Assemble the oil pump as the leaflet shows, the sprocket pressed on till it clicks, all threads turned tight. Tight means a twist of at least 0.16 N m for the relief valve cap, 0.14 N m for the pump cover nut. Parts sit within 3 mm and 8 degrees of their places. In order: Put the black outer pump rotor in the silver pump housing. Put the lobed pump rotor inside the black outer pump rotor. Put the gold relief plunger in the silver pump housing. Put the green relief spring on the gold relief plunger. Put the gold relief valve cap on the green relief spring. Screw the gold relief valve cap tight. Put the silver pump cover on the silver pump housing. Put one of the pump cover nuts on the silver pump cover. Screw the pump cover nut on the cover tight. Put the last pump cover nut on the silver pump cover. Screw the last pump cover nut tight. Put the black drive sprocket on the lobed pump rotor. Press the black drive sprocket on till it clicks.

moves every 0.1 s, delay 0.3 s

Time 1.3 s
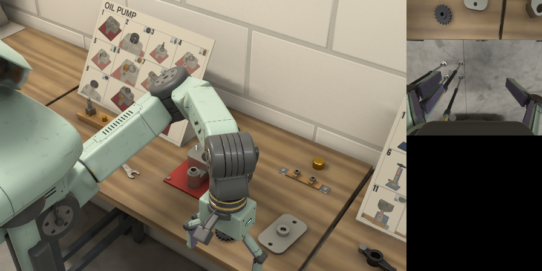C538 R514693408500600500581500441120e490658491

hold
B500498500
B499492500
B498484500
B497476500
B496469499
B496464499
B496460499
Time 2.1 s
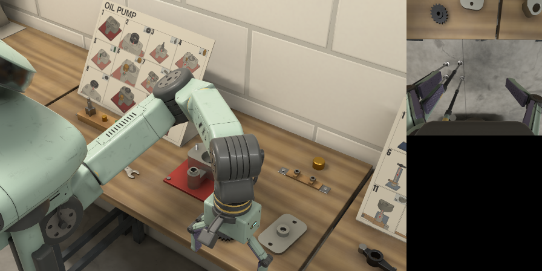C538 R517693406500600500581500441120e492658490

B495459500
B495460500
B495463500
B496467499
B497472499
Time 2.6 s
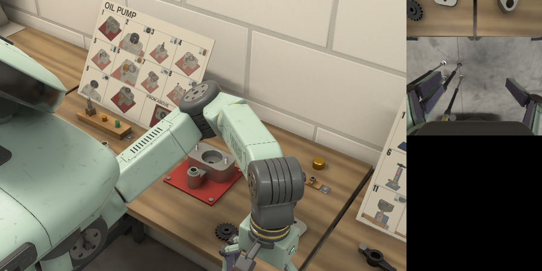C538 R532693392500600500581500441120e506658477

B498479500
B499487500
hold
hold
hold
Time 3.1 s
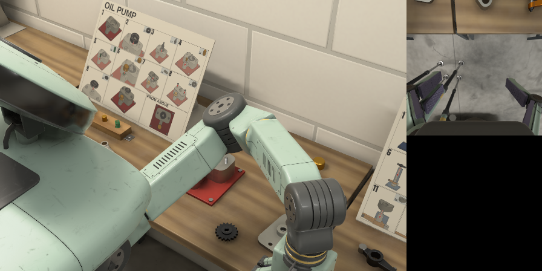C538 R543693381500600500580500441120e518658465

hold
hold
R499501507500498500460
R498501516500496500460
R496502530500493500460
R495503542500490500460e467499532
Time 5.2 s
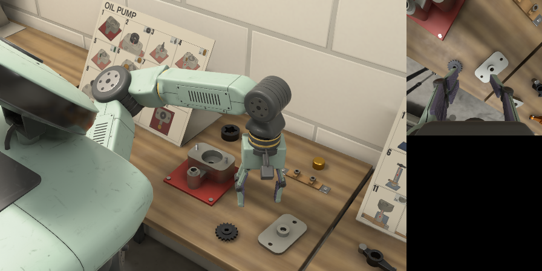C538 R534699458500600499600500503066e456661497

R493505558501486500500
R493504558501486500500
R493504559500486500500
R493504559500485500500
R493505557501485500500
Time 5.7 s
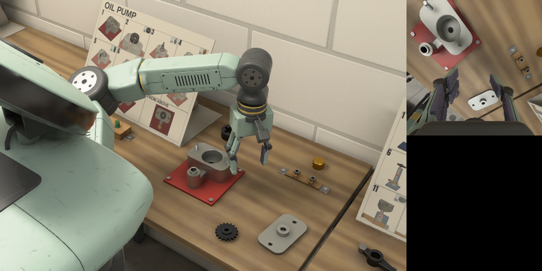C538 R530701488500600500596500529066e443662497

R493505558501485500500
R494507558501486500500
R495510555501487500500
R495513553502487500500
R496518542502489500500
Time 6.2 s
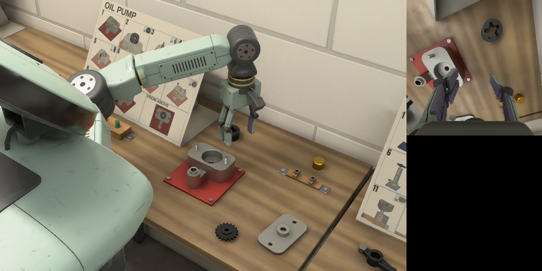C538 R526703519500600499585501553066e442665498

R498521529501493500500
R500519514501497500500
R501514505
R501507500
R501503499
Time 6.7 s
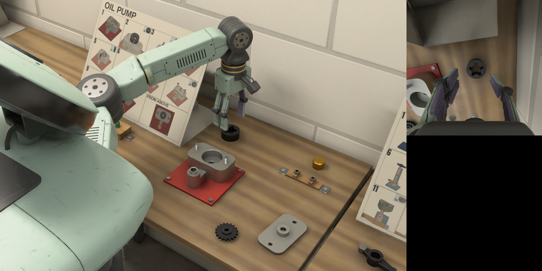C538 R524711542500600499573501568066e447668499

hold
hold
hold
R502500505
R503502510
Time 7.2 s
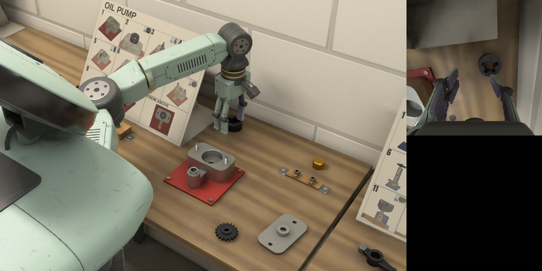C538 R524715544500600500572500569066e447670500

R503507513
R503512511
R501512507
R501510503
hold
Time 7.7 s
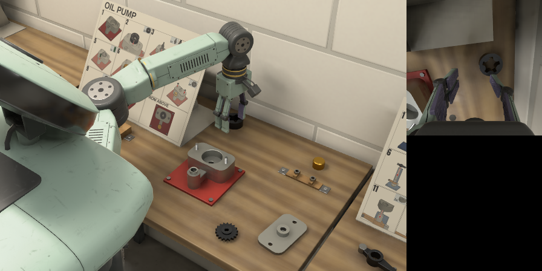C538 R525715546500600500572500569066e449671500

R499505500499500500500
R499505500499500500460
R499505499499500501460
R499505499499500501460
R499506499498500502460
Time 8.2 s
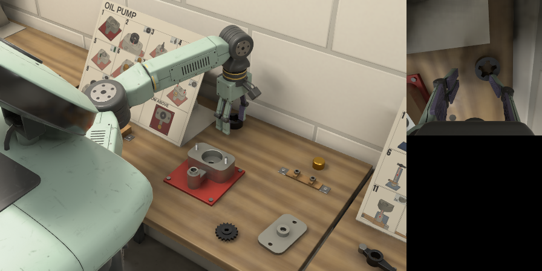C538 R525719549501600501572499569066e450673500

R499506500498499501460
R500506500499500501460
R499506500499500501490
R500507501499500501490
R500508500498500501490
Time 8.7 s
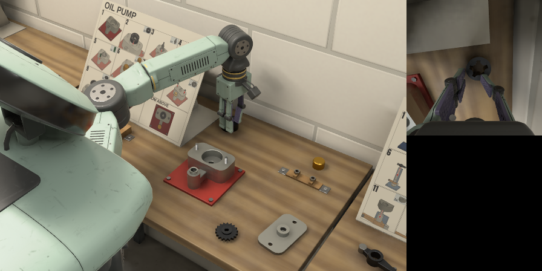C538 R525719549501600501572499569036e450673500

R500508500499500501476
hold
hold
hold
hold
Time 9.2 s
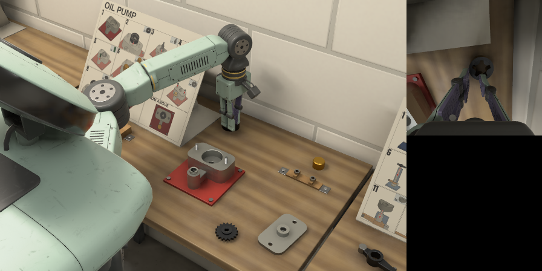C538 R525718549501600501572499569020e450672500

hold
hold
R500501501500500500500
hold
hold
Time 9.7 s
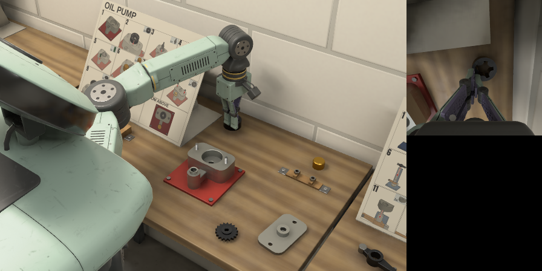C538 R525719549500600501572499569000e450673500

hold
hold
R500501500500500500540
R500501500500500500540
R500501500500500500540
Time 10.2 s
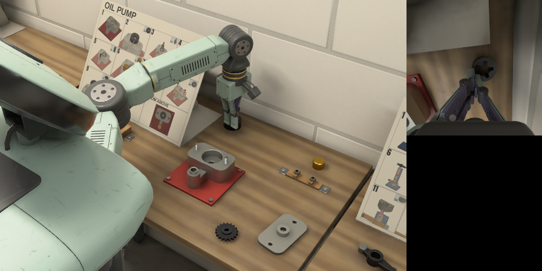C538 R525719549500600501572499569000e450672500

R500502500500500500540
R500503500500500500540
R500503500499500500538
hold
hold
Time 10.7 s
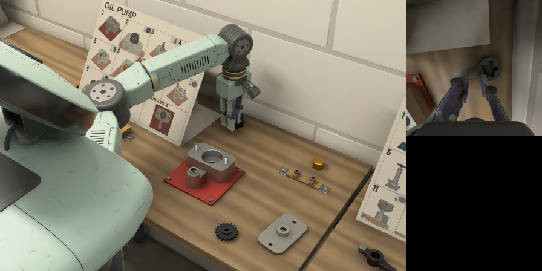C538 R525718549501600501572499569028e450672500

hold
hold
hold
R500496500
R500489500
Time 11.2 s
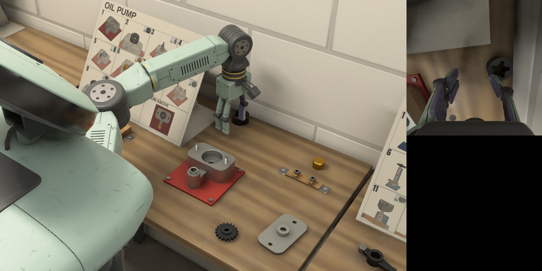C538 R525719549501600500572499569066e450673500

R501479500
R501472500
R500475500
R499482500
R500492500
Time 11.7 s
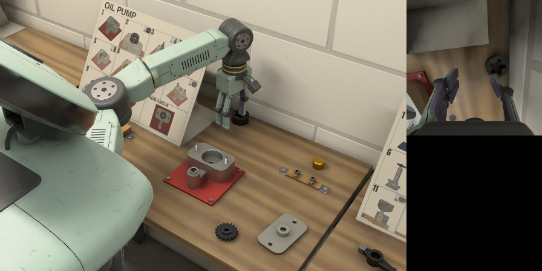C538 R525713549501600500572499569066e451670500

R500497500
hold
hold
R503501505500498500500
R506502511500496501500
R512504521500492501500
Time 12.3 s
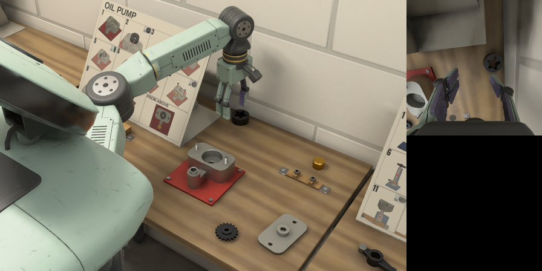C538 R525706549501600500572499569066e452666499

R515507528500489500500
R513514526500490500500
R508520518500493500500
R504518509
R503516506
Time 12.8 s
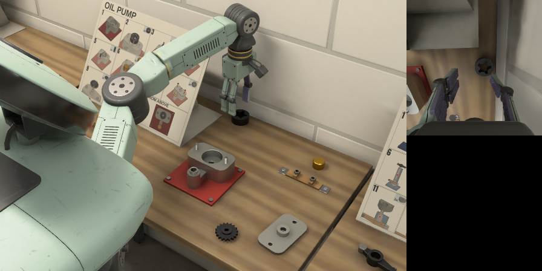C538 R529708557500600499564500576066e463667499

R502516506
hold
hold
hold
hold
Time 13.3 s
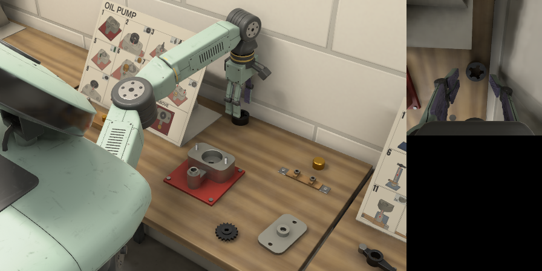C538 R531712560502600502560497580064e466670499

R502516506496499504500
R503523507495499504500
R503527507
R503527507495500503460
R503523506495500504460
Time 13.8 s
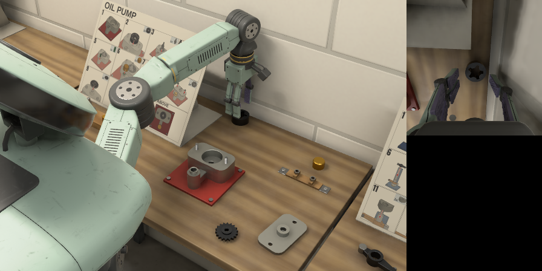C538 R531713560502600503560497580063e465670499

R503517505494500504460
R502507501496499503460
R502506502497500502490
R502506502497500502490
R502506502497500502490
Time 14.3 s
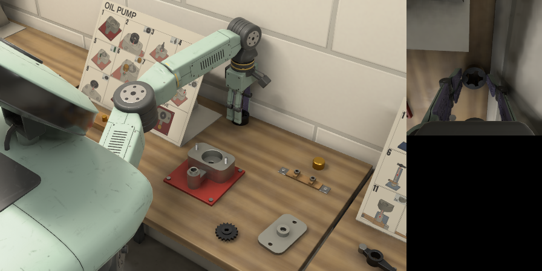C538 R531719561501600501560499580052e467673500

hold
hold
hold
R502507502498500502515
hold
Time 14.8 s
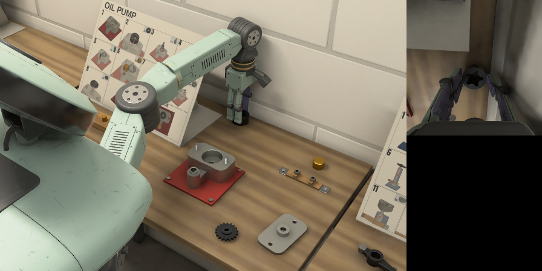C538 R531719561500600500559500581051e468673499

hold
R502506502
hold
hold
hold
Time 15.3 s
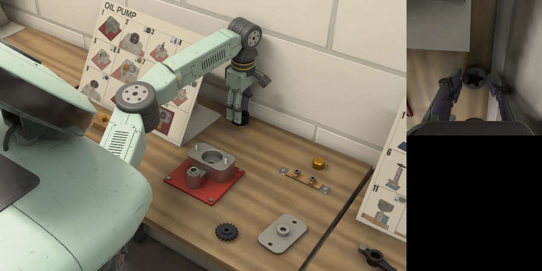C538 R531719561500600500559500581054e467673499

hold
R505501506
R505495506
R505485506
R506473507
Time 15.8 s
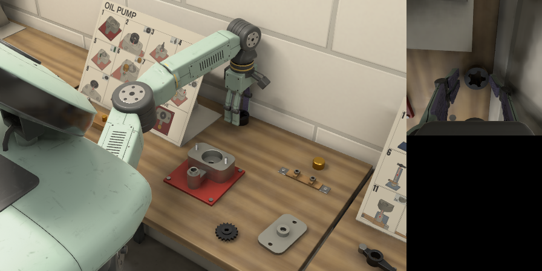C538 R531720560500600500559500580062e466673500

R506465507
R507466507
R507474507
hold
R507486507
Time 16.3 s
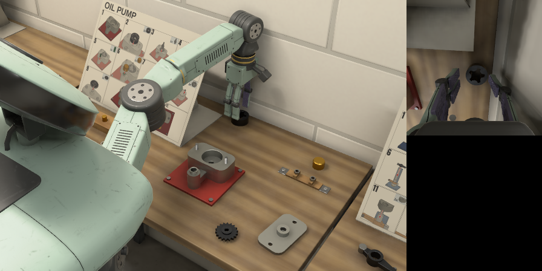C538 R530714560497600497559504580061e471671498

hold
hold
R507491507
R506496506
R506503506
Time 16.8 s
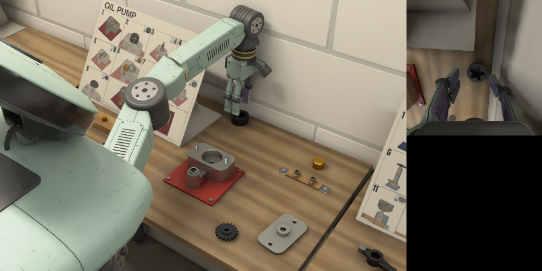C538 R530711560496600496559506580061e473669497

R505509505
R505512504
R505513504
R504513504
hold
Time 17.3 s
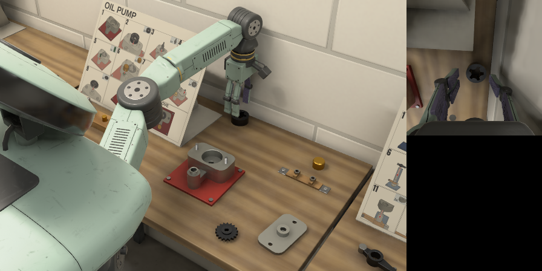C538 R530712560499600500559501581064e469670498

hold
hold
hold
R505517504
R505523504495501503500
R505527504
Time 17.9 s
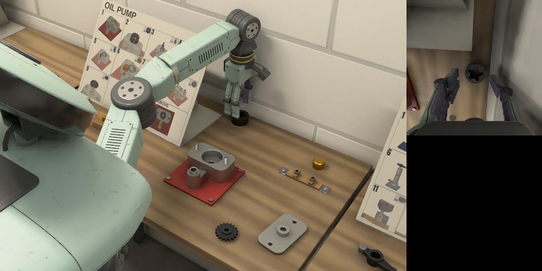C538 R530713560501600502559498581064e466670499

R504526504495500503460
R504521504496500503460
R502513502496500503460
R501504500498500502460
R502503500498500502490
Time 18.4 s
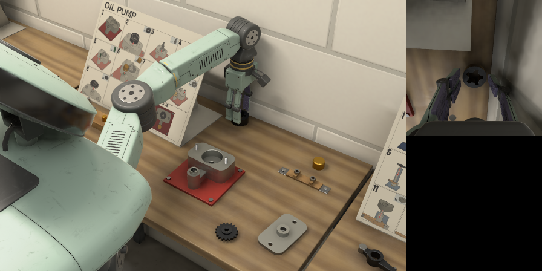C538 R531718561501600501559498580058e466673500

R501503500498501502490
R501503500498501501490
hold
hold
hold
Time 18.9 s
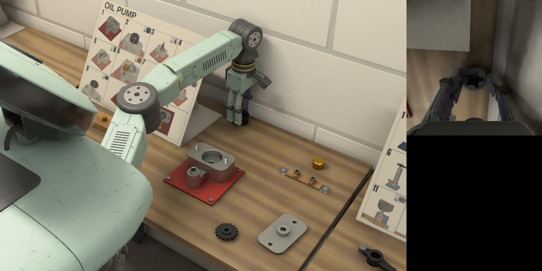C538 R531721561499600499560501580051e468674499

R501497500
R500490497499500501500
R496478487499498501500
R491468474499496500500
R486468463500495500500
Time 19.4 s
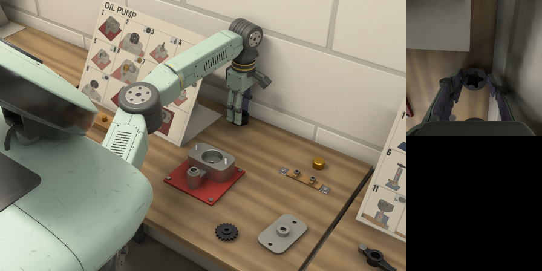C538 R532720561499600498559502580051e469674499

R482473455500494500500
R481478450500493500500
R480481448499492500500
R480483446499493500500
R480485447499493501500
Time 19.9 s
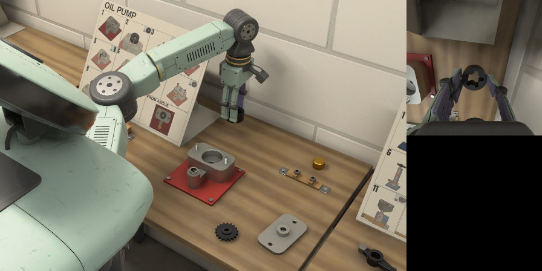C538 R526707545499600499553502585051e454666499

R480488447499493501500
R481492450499493500500
R483500457499494500500
R487507467499495500500
R492511481
